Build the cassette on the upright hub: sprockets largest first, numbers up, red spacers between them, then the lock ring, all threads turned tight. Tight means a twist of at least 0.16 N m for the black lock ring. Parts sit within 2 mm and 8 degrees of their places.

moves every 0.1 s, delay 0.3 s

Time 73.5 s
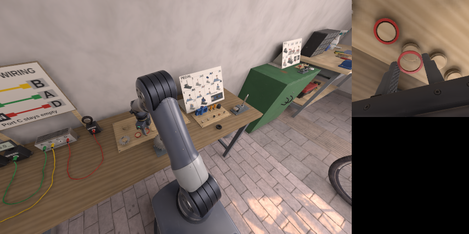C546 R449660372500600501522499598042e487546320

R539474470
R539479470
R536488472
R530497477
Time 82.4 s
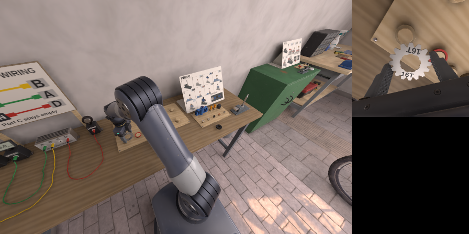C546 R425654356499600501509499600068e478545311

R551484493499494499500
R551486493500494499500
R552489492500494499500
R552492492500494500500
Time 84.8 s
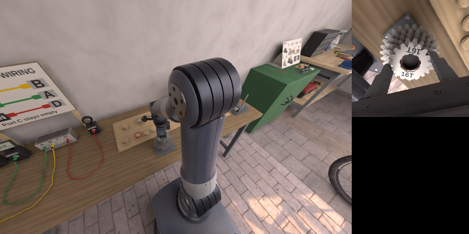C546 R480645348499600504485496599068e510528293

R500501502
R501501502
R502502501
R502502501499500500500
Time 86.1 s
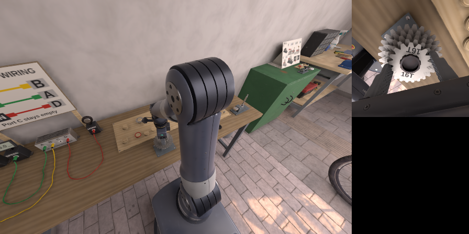C546 R480647349500600501485498599068e509529295

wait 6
R500500500500500500510
R500500500500500500509
hold
hold
R501498500
R501494500
R499489500
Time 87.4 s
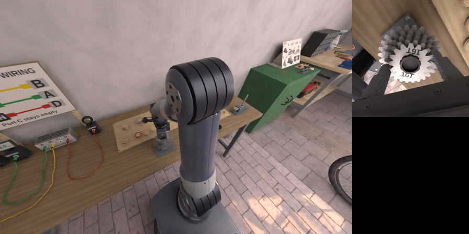C546 R480647349500600501485499599077e509529295

R492486503
R483486508500500500476
R470493514
R460501519
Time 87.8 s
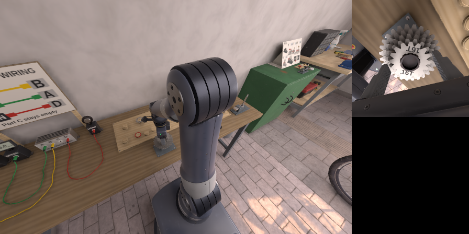C546 R480645349500600502485498599077e510529294

R456509520
R457514519500501501500
R458517519
R459519519
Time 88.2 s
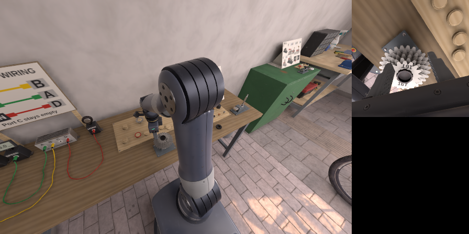C546 R467642354500600501485499599057e504531298

R460523518
R463525516
R469526514500501500500
R477525511
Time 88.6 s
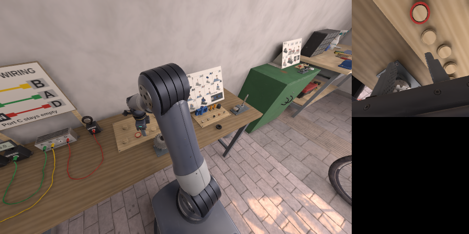C546 R448649362500600501486499599053e491538310

R487520506
R495514503
R499506501
hold
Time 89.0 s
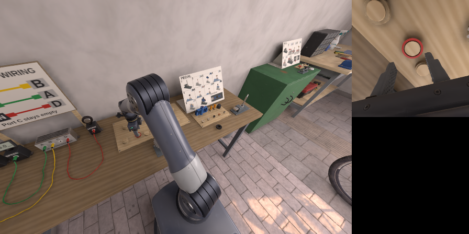C546 R434660369500600501487499599053e479549319

hold
hold
hold
R502499499
hold
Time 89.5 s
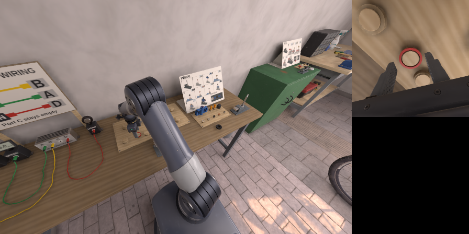C546 R433664369500600501487499599053e477552321

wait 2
R501505500
R501511500
R501511500
R501507500
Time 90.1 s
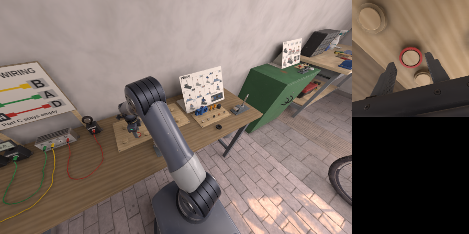C546 R433664369500600501487499599053e477551321

R501503500
hold
hold
R501499499500500501485
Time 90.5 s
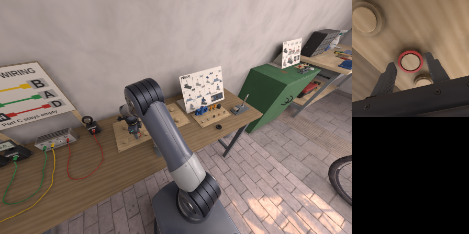C546 R433668369500600501487499599053e476554323

hold
R501499500500500500500
R501499500
hold
R501499499500500500493
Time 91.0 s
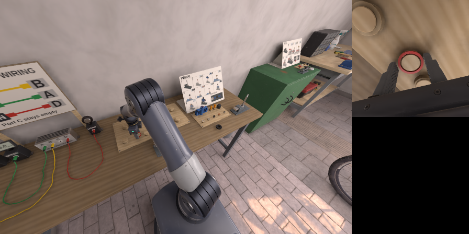C546 R433669369499600501487499599043e476554323

R501496499
R501491500500500500504
R504485498
R509478496
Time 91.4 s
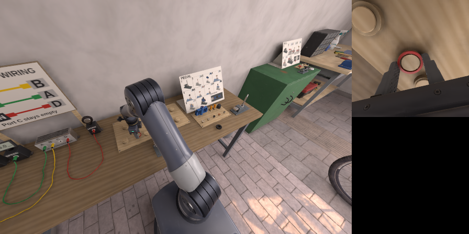C546 R433669369500600501487499599042e476554323

R518472492
R529468487
R537468483
R541471481
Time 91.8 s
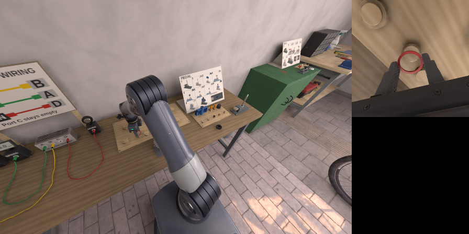C546 R435661368500600501487499599042e479550320

R542475481
R543478480
R544480480
R546483479
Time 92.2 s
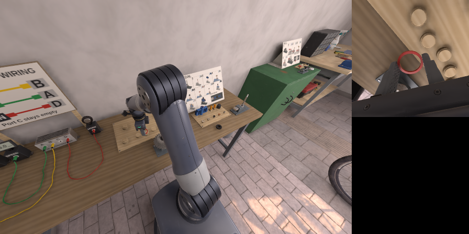C546 R451648361499600501487499599042e491538310

R543490480
R537498483
R527504488
R515508494
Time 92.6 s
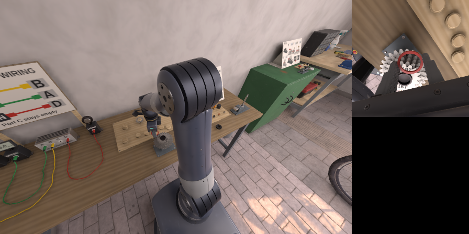C546 R470640353499600501487499599042e505530298

R507508498500500500500
R502505499
hold
hold
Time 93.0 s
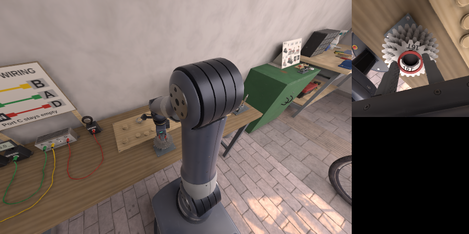C546 R480642348500600501487499599042e511528292

hold
hold
hold
R500500501
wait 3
R500502499503500501500
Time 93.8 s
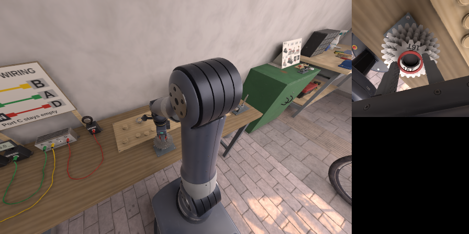C546 R480643348500600501487499599042e511528293

R500504499506500501500
R500504499
R500503500
R501502501
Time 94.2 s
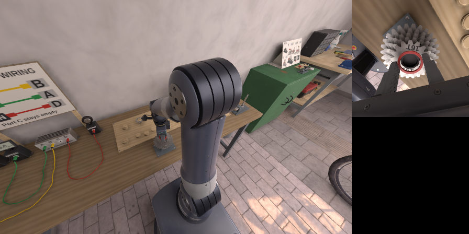C546 R480644348499600503487497599042e511528292

R501501502
R501501502
R502501501
R501502500499500500500
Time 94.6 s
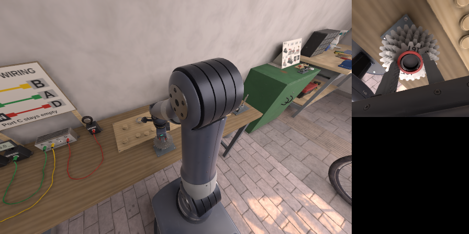C546 R480645348499600506487494599042e511528292

R500502500498500500500
R500502500497500500500
R500501500497500500500
R501501500
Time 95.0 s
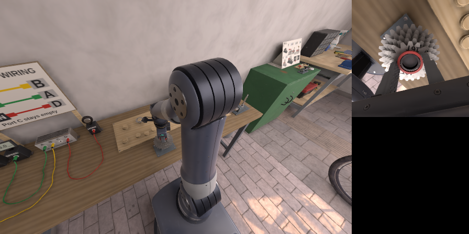C546 R480645349499600505487495599042e510528293

hold
R500501500500500500500
hold
R500501500500500500510
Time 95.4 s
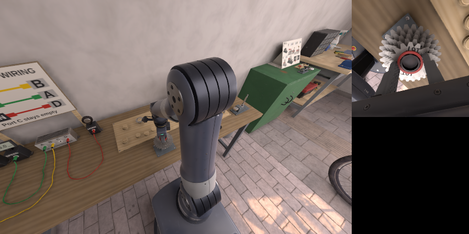C546 R480646349499600501487499599042e510529294

R500501500500500500509
hold
hold
R501500499
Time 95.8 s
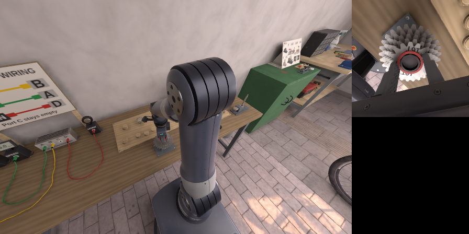C546 R480646349499600501487499599045e509529295

R501495499
R500490500
R493486508
R484486517500501500523
R474493528
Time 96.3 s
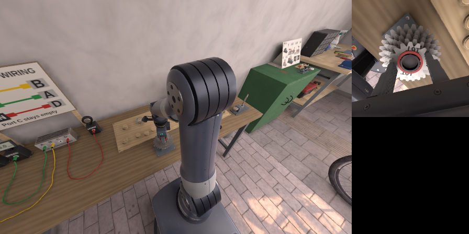C546 R480645349499600501487499599051e510529294

R467501537500501500500
R463507541500502500500
R463510540
R464513540501501500500
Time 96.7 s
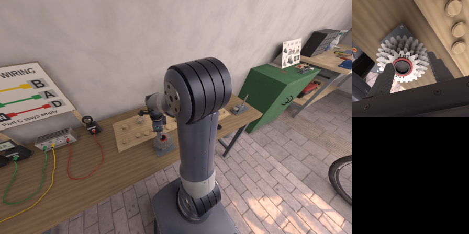C546 R473640356500600501488499599065e507530298

R464515540501502501500
R464516539
R465517538501502501500
R465519538
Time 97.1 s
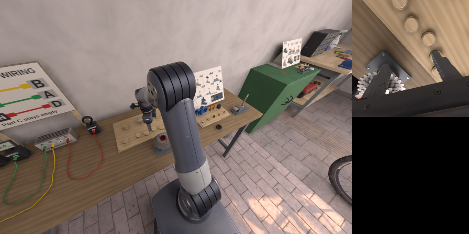C546 R457645373500600501490499600074e495539314

R466520537500501500500
R470520533500501500500
R476519527
R484516518501501501500
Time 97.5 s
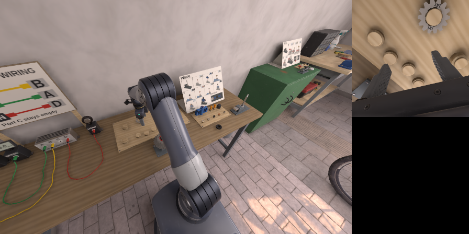C546 R441652390500600501493499600074e484553328

R491512510
R497506504
hold
hold
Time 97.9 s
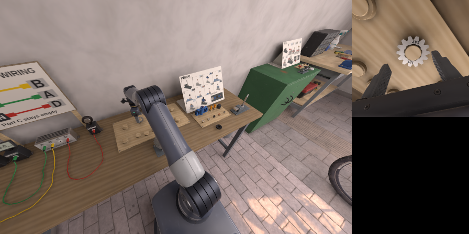C546 R430661402500600501494499600074e476569338

R501499500
hold
R501500499
R501505499
R501511500500499500500
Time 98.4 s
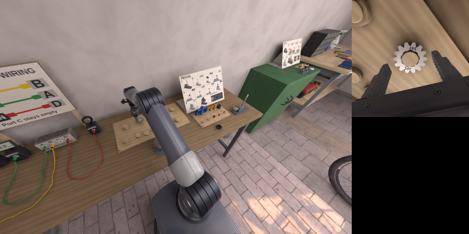C546 R429663403499600501494499600074e475571339

R501511500
R500506500
R501503499
hold
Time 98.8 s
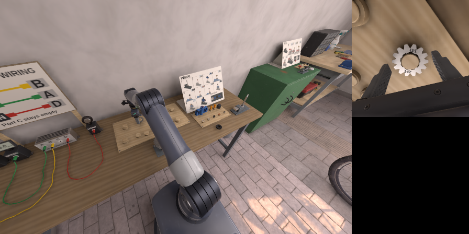C546 R429666403500600501493499600074e474572339

R501499499
R501498500500500500478
hold
R501500499
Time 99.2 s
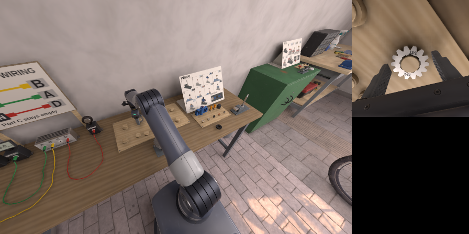C546 R429668403500600501493499600074e474573340

hold
hold
hold
R501499500
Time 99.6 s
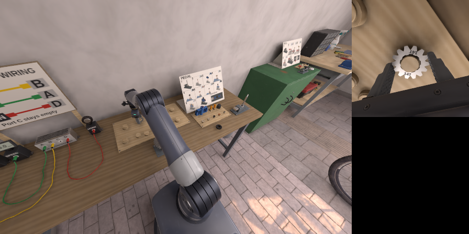C546 R429667403500600501493499600060e474573340

R501494500500500500490
R502488498
R509484490
R517481482500499500500
R527478472
R533477465500498500500
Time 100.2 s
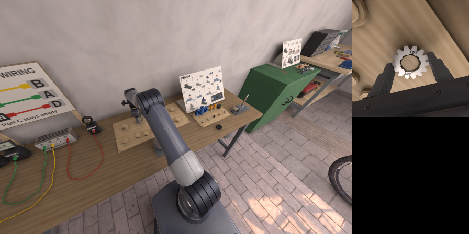C546 R429666403500600501493499600060e475572339

R536477462
R537478461499498500500
R537479460
R537481460499499500500
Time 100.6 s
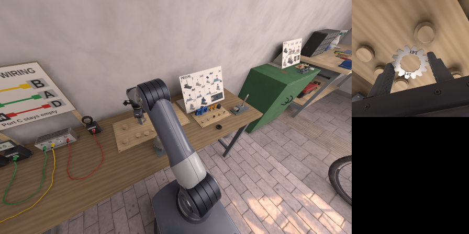C546 R439657392499600501492498600060e482556330

R538482460500498500500
R538483461500498499500
R538485459499498499500
R537488460
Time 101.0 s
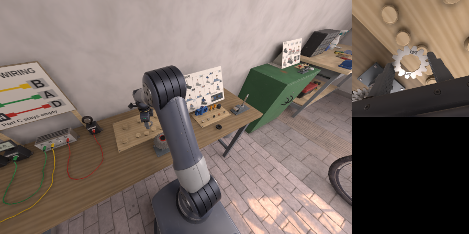C546 R455648375499600501490499599060e494540316

R533494464499499500500
R527499470500499500500
R518505481
R510508491
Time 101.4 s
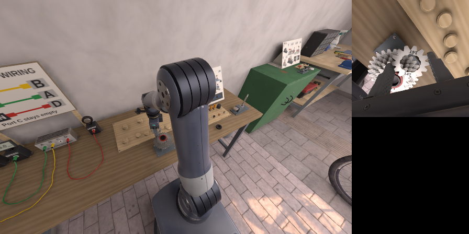C546 R471642358499600501487499599060e506531300

R504506497
hold
R500499500500499500500
R500499500
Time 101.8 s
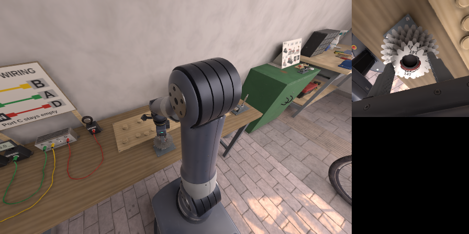C546 R480643349499600501486499599060e510528293

R500500500500500500500
hold
hold
R500502500502500500500
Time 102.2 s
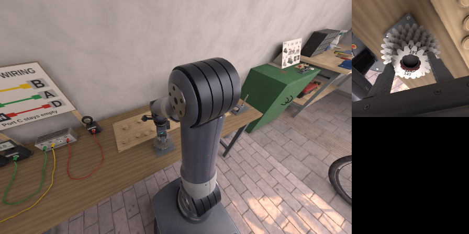C546 R480644348499600501485499599060e510528293

R500504499504500500500
R500504499
R501502500
R501501501
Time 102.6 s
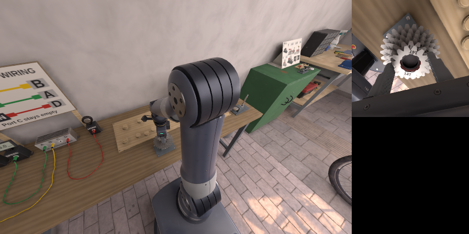C546 R480644348500600502485498599060e510528293

R501501502
R501501502
R502501501
R502502500499500500500
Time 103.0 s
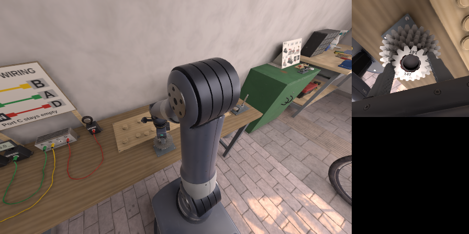C546 R480645348500600504485496599060e510528293

R500502500497500500500
R500501500
hold
hold
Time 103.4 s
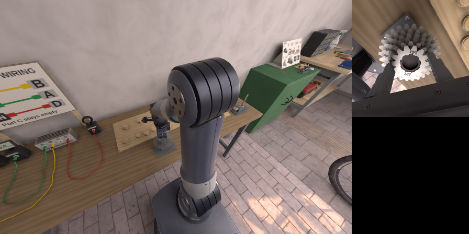C546 R480646349499600503486496599060e510529293

R500500500499500500510
R500500500499500500509
hold
hold
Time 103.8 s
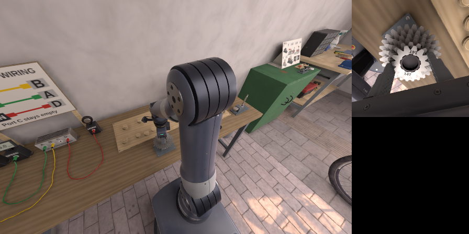C546 R480646349500600502486498599060e509529294

R501497500
R501492500
R505488501500499500500
R513486504500498500500
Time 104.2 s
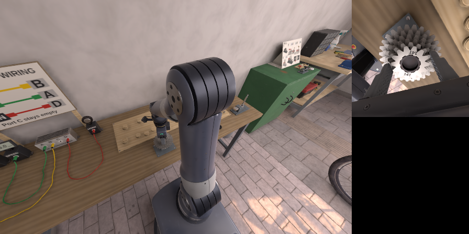C546 R480646349500600501486499599069e509529295

R525488510500497500488
R537493515500495500500
R546498519500495500500
R550502519500495500500
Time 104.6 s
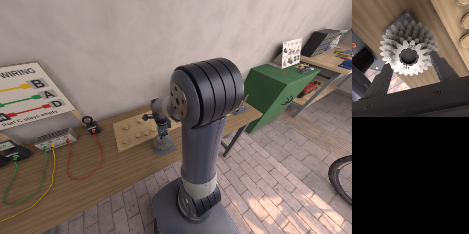C546 R481642349500600501484499599069e512528292

R550504519500494500500
R551506520500494499500
R550508520500494499500
R551509520501494500500
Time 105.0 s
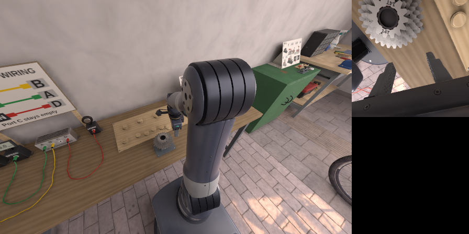C546 R501640357499600501477499597057e516528293

R551510521501494500500
R549511520500494499500
R550513520500494499500
R549513520500494499500
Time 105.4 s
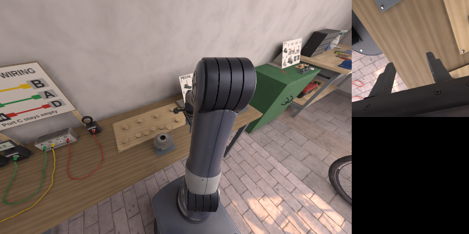C546 R523643366499600501468499595057e521530301

R548514520500494499500
R548515519501494500500
R549516519501495500500
R548518519500495499500
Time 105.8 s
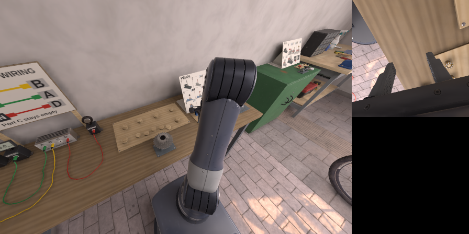C546 R544648375499600500460499592057e529535312

R544520518500494499500
R537520515500495500500
R527518511501496500500
R516516506501497499500
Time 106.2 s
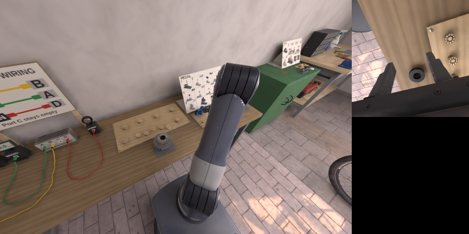C546 R565656383499600500452499588057e540543323

R507511503
R502504501
R500500500
hold
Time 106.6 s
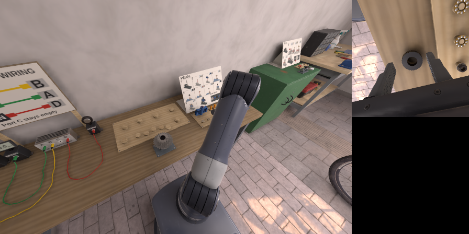C546 R577664388499600501447499585057e548551330

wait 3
R499499499
hold
R499499499
hold
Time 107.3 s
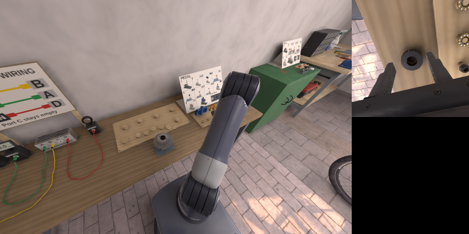C546 R578665388500600501446499584057e549552331

hold
R503502502
R506505505
R504508503
R500511500
R499511499
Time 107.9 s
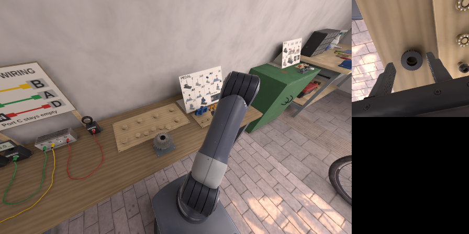C546 R578665389500600501446499584057e549552331

R499509499
R500505499
hold
hold
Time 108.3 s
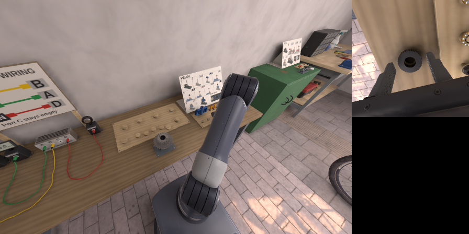C546 R579670390500600501446499584057e550555333

R500499499500500500474
hold
hold
hold
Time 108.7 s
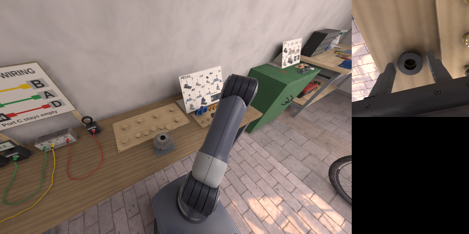C546 R579671390500600501446499584057e551555334

hold
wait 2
R499494500
R498488499500499500500
R491482496500496500500
